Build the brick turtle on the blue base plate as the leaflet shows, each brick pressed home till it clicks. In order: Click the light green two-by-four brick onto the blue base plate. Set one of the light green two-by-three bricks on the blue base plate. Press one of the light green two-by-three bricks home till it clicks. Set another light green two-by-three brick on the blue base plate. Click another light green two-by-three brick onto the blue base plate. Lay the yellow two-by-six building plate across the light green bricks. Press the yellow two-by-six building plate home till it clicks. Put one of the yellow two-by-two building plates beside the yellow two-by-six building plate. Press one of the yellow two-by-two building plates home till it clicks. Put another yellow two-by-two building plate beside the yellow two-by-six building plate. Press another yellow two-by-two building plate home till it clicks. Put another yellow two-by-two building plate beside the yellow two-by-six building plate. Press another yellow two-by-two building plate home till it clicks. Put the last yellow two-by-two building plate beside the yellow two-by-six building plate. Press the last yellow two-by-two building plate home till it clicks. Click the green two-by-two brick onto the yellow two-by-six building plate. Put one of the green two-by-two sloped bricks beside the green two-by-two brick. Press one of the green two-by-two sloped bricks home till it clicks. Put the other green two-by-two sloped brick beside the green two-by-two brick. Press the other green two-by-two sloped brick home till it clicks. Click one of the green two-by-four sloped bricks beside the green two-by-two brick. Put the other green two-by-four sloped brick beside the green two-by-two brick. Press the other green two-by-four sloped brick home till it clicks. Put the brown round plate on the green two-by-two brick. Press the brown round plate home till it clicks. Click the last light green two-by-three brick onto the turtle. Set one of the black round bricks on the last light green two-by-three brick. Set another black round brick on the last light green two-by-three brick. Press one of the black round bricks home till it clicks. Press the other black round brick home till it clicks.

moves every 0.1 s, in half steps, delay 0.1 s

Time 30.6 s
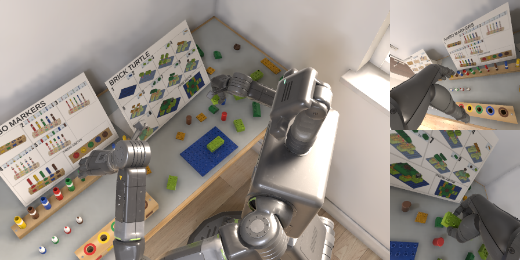C558 R530841490501600501455500589014t515525624i515565625m506545563r489542556l478542551e615819459 L444783386500600500595500468096t515512623i521394624m504394625r487393622l472396602e470775310

R456508374498480499500e471524469
R456516374498478499500e469524461
R458520375498478499500e467524455
R460526379500480500500e470522454
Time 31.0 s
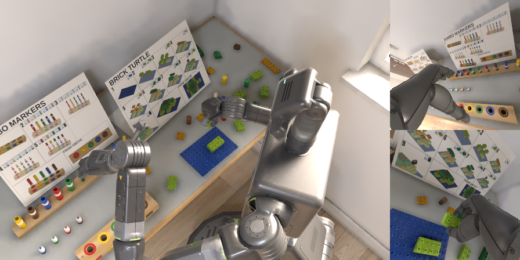C558 R522843465501600500442500582014t515525624i515565625m506545563r489542556l478542551e609823451 L444783386500600500595500468096t515512623i521394624m504394625r487393622l472396602e470775310

R463528387500480500500
R468532403497482501500
R474532425497486501500
R484526453500492500500
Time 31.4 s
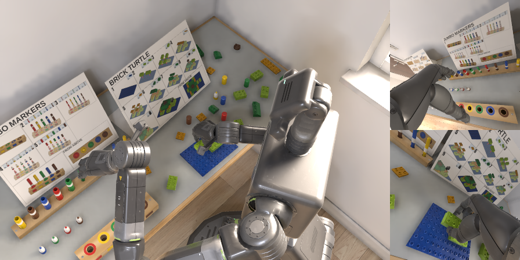C558 R516849447501600501434500575014t515525624i515565625m506545563r489542556l478542551e605826445 L444783386500600500595500468096t515512623i521394624m504394625r487393622l472396602e470775310

R493512478500496500500
hold
hold
hold
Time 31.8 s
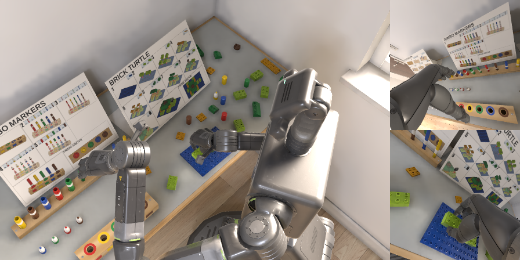C558 R514851442501600501432500573014t515525624i515565625m506545563r489542556l478542551e604827441 L444783386500600500595500468096t515512623i521394624m504394625r487393622l472396602e470775310

hold
R499500502
R501502503
hold
hold
